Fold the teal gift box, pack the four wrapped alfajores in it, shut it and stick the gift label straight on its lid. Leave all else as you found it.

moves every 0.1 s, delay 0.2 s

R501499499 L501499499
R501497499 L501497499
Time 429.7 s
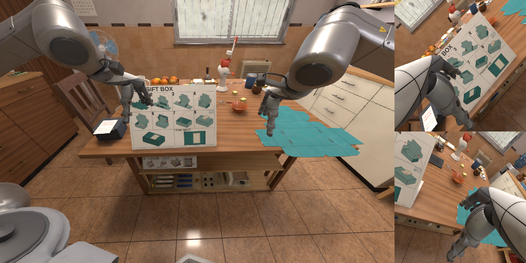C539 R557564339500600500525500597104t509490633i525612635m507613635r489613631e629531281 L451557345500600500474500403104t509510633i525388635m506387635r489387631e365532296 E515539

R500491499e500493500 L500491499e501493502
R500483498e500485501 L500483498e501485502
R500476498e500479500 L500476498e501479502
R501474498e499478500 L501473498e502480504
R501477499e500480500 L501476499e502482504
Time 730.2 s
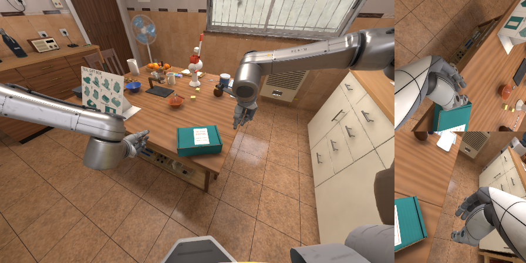C545 R546598357488599488568517571035t514525634i525576636m507576635r489543572e610514312 L443603345540522589550413498016t516465634i525433635m507433635r489456571e373519290 E495544

R509489495t498489500i500510500m500510500 L492488498t498511500i500489500m500490500
R509490496t498489500i500511500m500511500 L492488498t498511500i500489500m500490500
R509490496t498489500i500511500m500511500 L492487498t498511500i500490500m500490500
R509489495t499492500i500509500m500509500 L491488499t498510500i500490500m500490500e495490486
R508489494 L492488499i500494500
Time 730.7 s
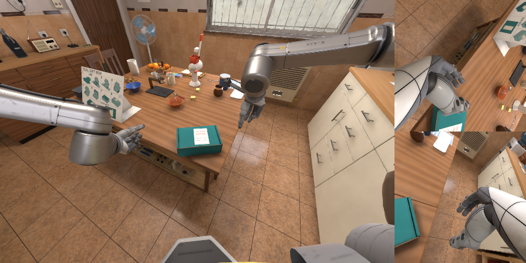C545 R551592355488599488568517571063t512511634i526591636m507591636r489543572e615512308 L439597344540522589550414498045t514480634i525419635m507419635r489456571e368515282 E495544

R509489495 L492487498
R509490495 L492488498
R509490495 L492488498
R508489495 L492488498
R508490495 L493488498
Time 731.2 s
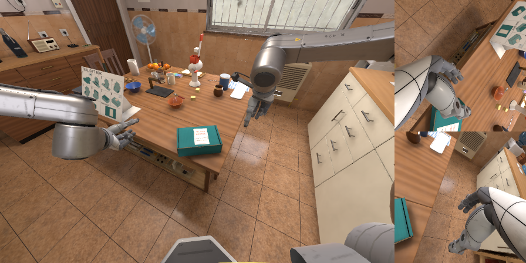C545 R555587353488599488568517571080t511503634i526599636m507599636r489543572e620511303 L434591344540522589550414498064t512489634i525409635m507409635r489456571e365510274 E495544

R505494496 L495492499
hold
hold
hold
hold
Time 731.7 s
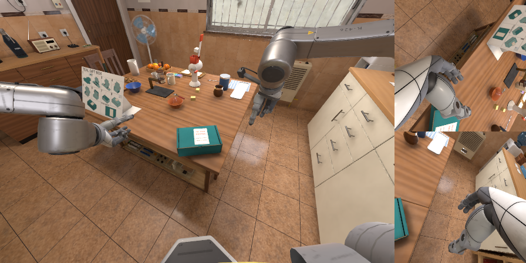C545 R559583351488599488568517572080t511503634i526599636m507599636r489543572e622510299 L431586344540522589550414498064t512489634i525409635m507409635r489456571e362509268 E495544

hold
hold
L499500499
hold
hold
hold
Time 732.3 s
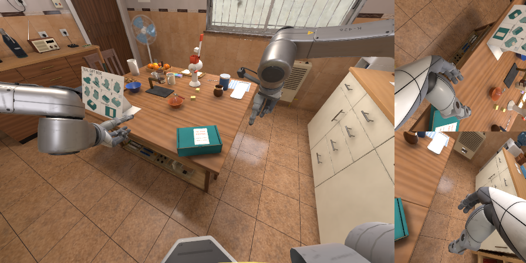C545 R558583351488599488568517571080t511503634i526599636m507599636r489543572e622510299 L431586344540522589550414498064t512489634i525409635m507409635r489456571e362509267 E495544

R500499499
hold
hold
hold
hold
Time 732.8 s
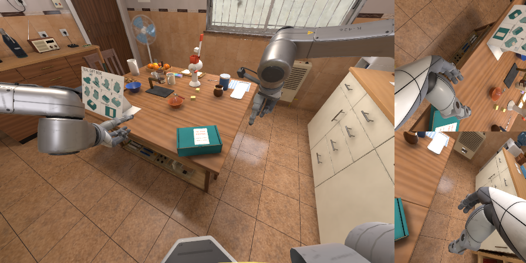C545 R558583351488599488568517571080t511503634i526599636m507599636r489543572e622510299 L431586344540522589550414498064t512489634i525409635m507409635r489456571e362509267 E495544

hold
hold
hold
hold
hold
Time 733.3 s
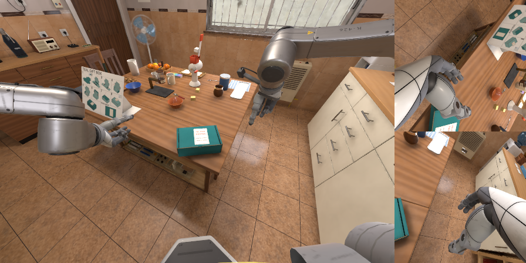C545 R558583351488599488568517571080t511503634i526599636m507599636r489543572e622510299 L431586344540522589550414498064t512489634i525409635m507409635r489456571e362509267 E495544

done
